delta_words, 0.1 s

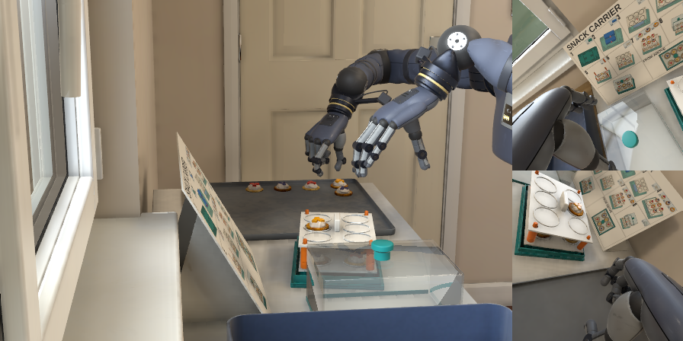R 164 504 1869, -1 100 -1, -64 -1 -77, 35, tips 15 12 111, 15 82 112, 6 43 74, -10 40 66, -21 39 59. L 225 359 1381, 0 100 0, 97 0 22, 96, tips 15 12 123, 21 -106 124, 4 -106 125, -13 -107 122, -28 -104 102. Base. Camera 1411, 0 26 97, 100 0 0

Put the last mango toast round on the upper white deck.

R right 10 down 2 away 56 cw 2 open 1t500500500i500500500m500500500r500500500l500500500 L right 0 tipaway 0 B500500500
